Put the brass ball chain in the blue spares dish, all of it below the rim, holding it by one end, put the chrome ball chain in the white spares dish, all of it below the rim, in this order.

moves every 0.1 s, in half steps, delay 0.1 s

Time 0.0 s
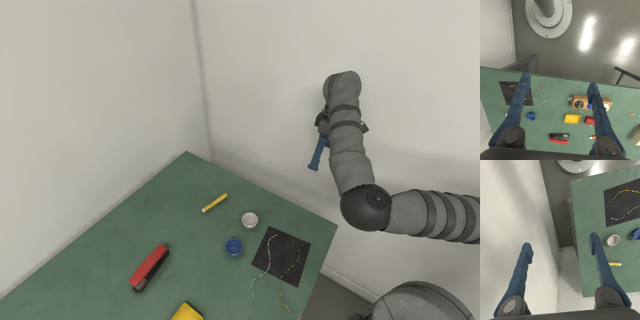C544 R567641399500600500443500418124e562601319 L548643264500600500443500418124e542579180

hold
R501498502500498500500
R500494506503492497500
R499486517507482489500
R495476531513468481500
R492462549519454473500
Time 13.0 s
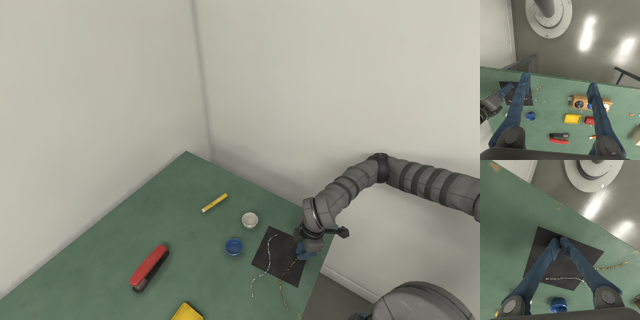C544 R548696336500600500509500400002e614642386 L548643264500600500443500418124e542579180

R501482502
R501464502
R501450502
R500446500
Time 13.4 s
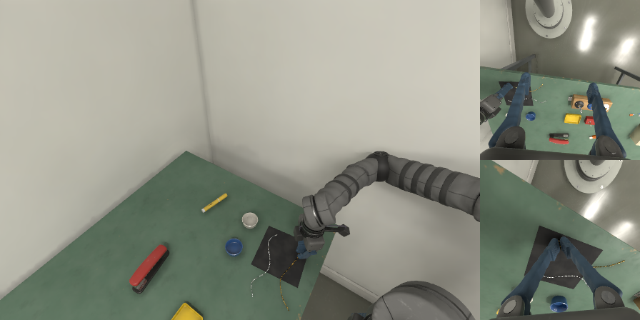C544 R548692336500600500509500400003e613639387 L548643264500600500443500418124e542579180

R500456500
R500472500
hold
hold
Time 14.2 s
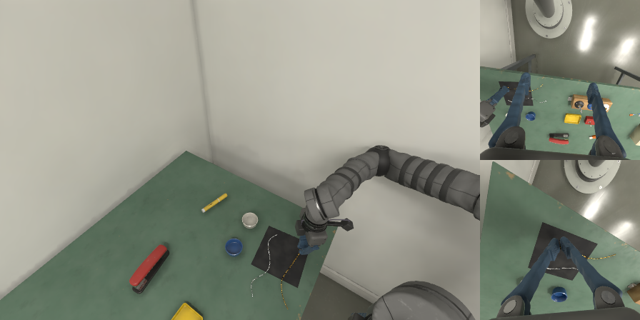C544 R548686336500600500509500400003e612635388 L548643264500600500443500418124e542579180

hold
hold
hold
hold
hold
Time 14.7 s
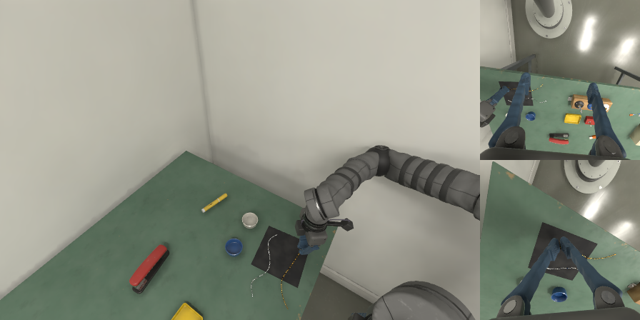C544 R548686336500600500509500400003e612635388 L548643264500600500443500418124e542579180

hold
hold
hold
hold
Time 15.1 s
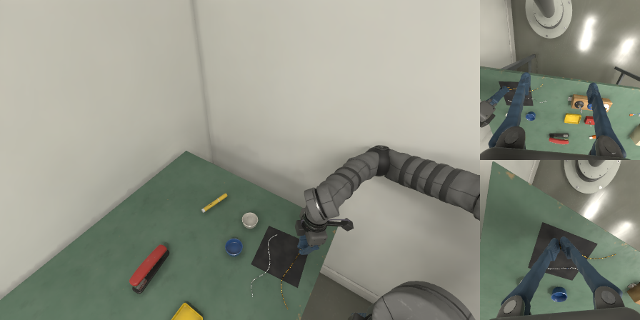C544 R548686336500600500509500400003e612635388 L548643264500600500443500418124e542579180

hold
hold
hold
hold
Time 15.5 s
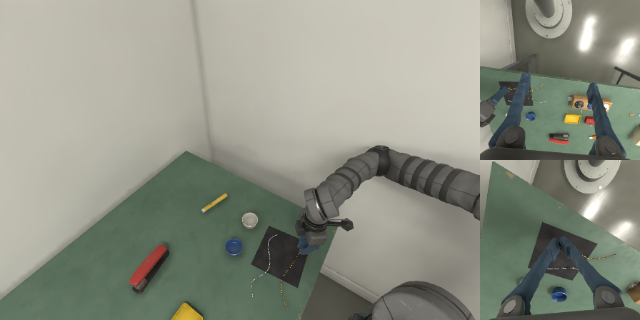C544 R548686336500600500509500400002e612635388 L548643264500600500443500418124e542579180

hold
hold
R494478494e488494495
R485454486
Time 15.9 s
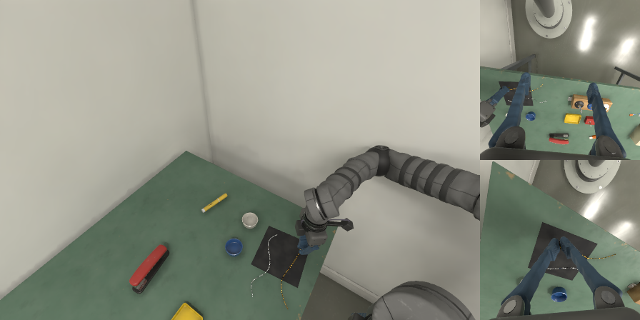C544 R548686336500600500509500400002e612635388 L548643264500600500443500418124e542579180

R472418475
R462394465
R454378460
R450374453e424412469
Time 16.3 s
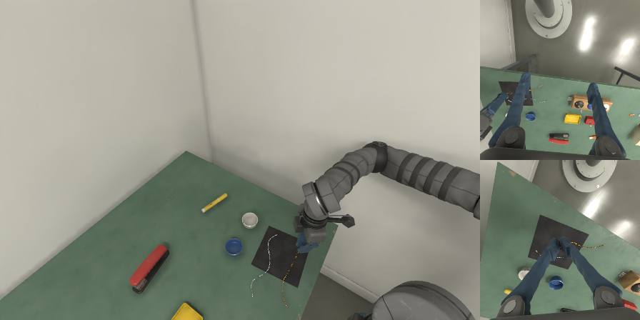C544 R544675332500600500509500400002e606630387 L548643264500600500443500418124e542579180

R450382453e426416464
R453394456e434424462
R459412462
R467426468
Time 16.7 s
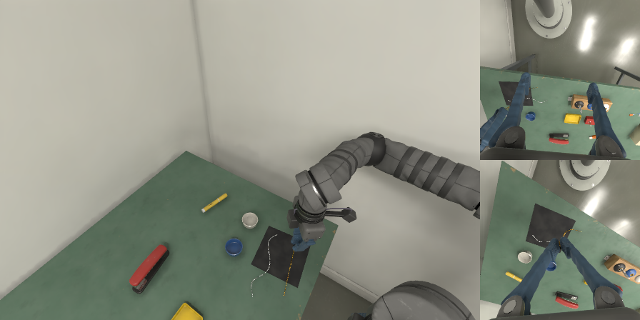C544 R536655325500600500509500400003e593614380 L548643264500600500443500418124e542579180

R476438476
R483446484
R489452491e491446492
R493454496
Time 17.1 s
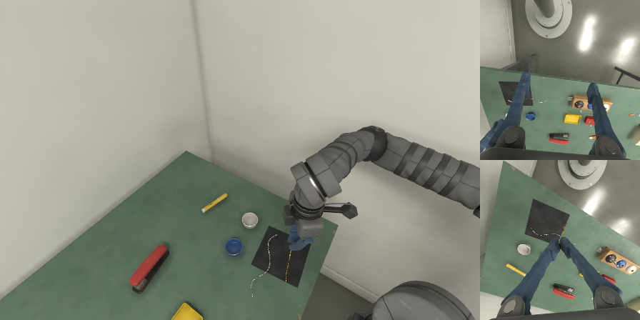C544 R533647322500600500509500400002e589608378 L548643264500600500443500418124e542579180

R488454502
R478452509
R462452518
R447452526e485456479
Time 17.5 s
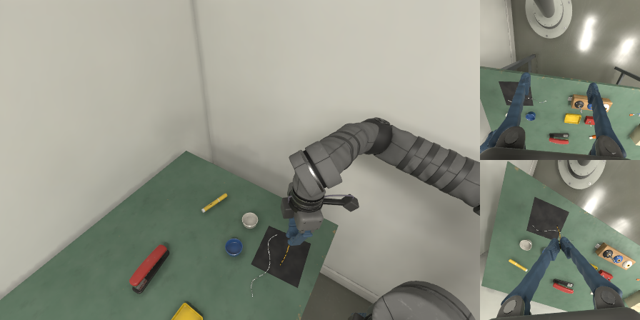C544 R530639322500600500509500400002e588599376 L548643264500600500443500418124e542579180

R429456534e479460473
R415460543e472468463
R396472550e460484450
R384484558e449498436
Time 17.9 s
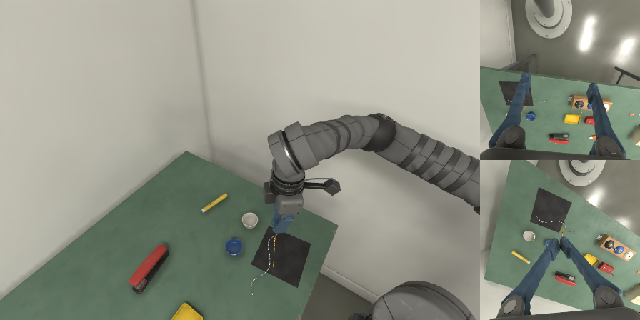C544 R518632328501600499509499400002e584594371 L548643264500600500443500418124e542579180

R382494559e444506427
R389500555
R404502548
R420502541
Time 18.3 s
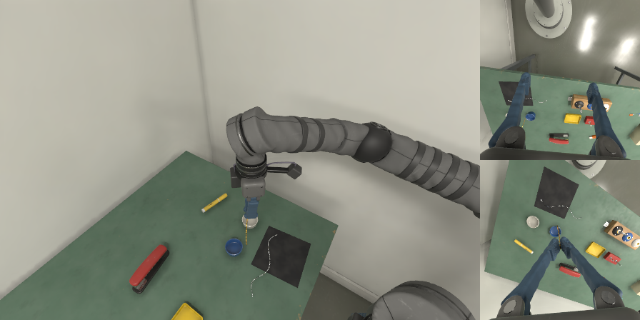C544 R502631336501600499509499400002e577594362 L548643264500600500443500418124e542579180

R437504532
R453504525
hold
R486502508
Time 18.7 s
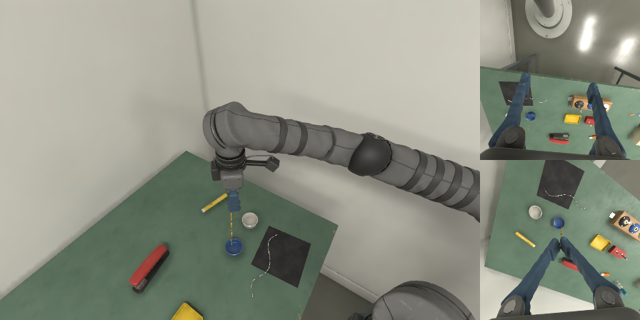C544 R492632341501600499509499400002e570592348 L548643264500600500443500418124e542579180

hold
hold
R498500501
hold
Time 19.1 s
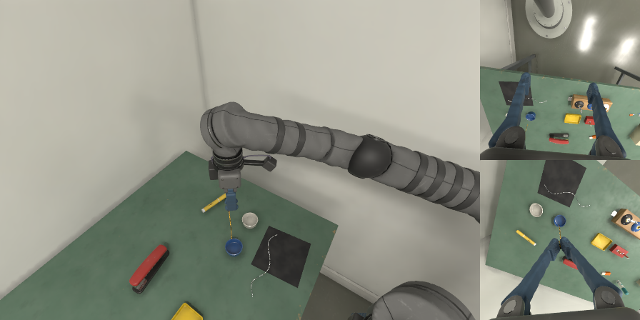C544 R491632341500600500509500400002e570592348 L548643264500600500443500418124e542579180

hold
hold
hold
hold
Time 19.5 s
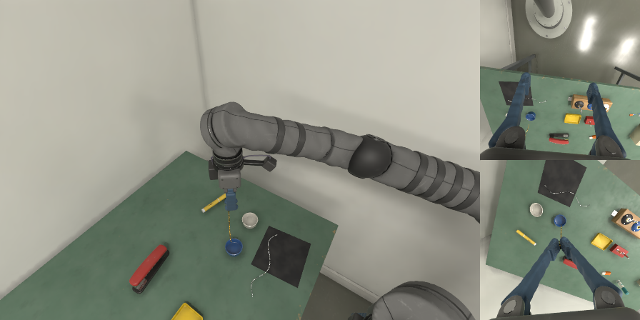C544 R491632341500600500509500400002e570592348 L548643264500600500443500418124e542579180

hold
hold
hold
hold
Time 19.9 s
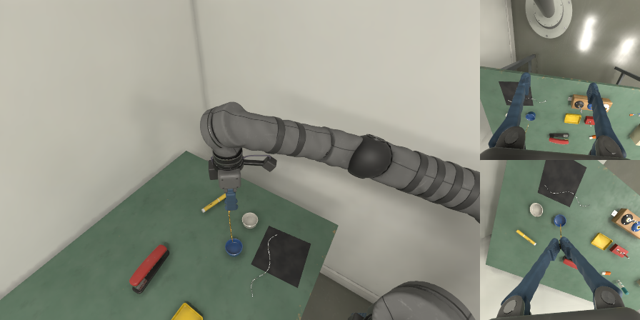C544 R491632341500600500509500400002e570592348 L548643264500600500443500418124e542579180

hold
hold
hold
hold
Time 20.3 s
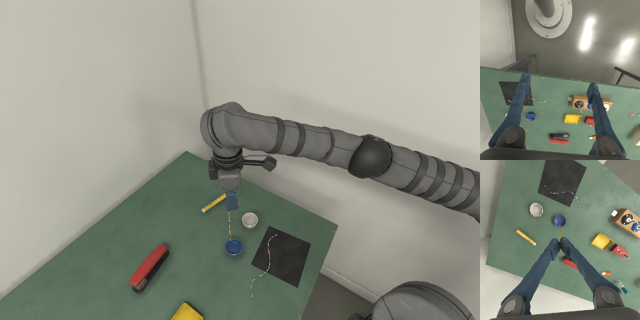C544 R491632341500600500509500400002e570592348 L548643264500600500443500418124e542579180

hold
hold
hold
hold
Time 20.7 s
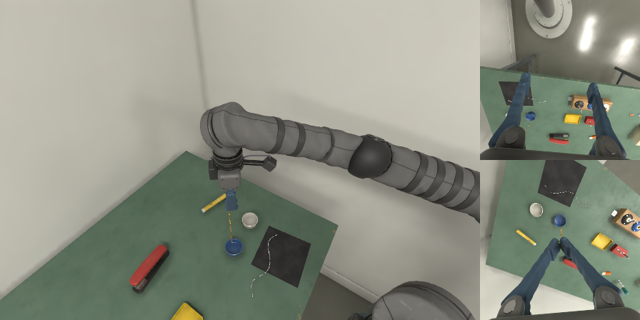C544 R491632341500600500509500400002e570592348 L548643264500600500443500418124e542579180

hold
hold
hold
hold
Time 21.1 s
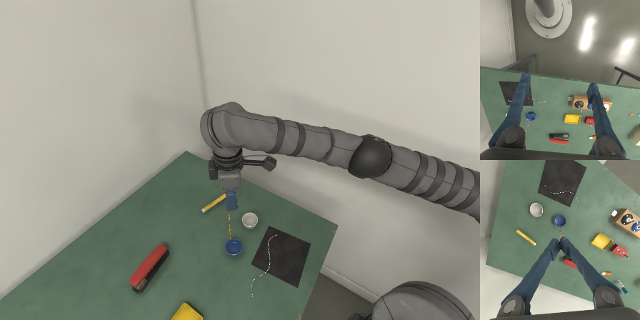C544 R491632341500600500509500400002e570592348 L548643264500600500443500418124e542579180

hold
hold
hold
hold
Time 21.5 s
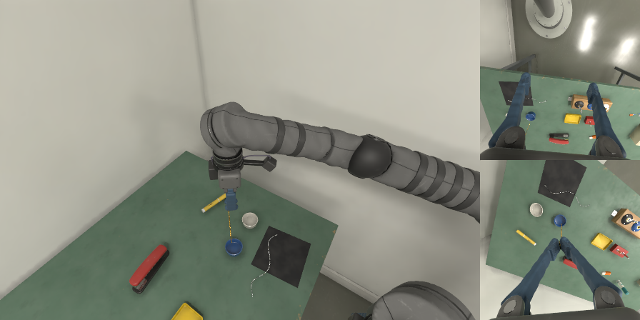C544 R491632341500600500509500400002e570592348 L548643264500600500443500418124e542579180

hold
hold
hold
hold
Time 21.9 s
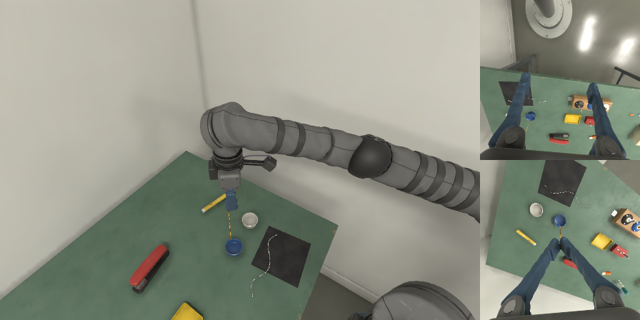C544 R491632341500600500509500400002e570592348 L548643264500600500443500418124e542579180

hold
hold
hold
hold
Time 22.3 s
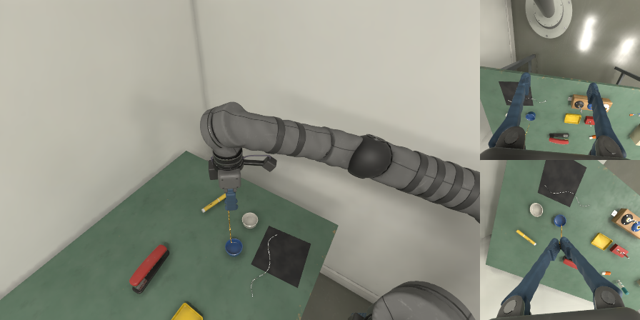C544 R491632341500600500509500400002e570592348 L548643264500600500443500418124e542579180

R502512501
R507526502
R511554503
R511580503
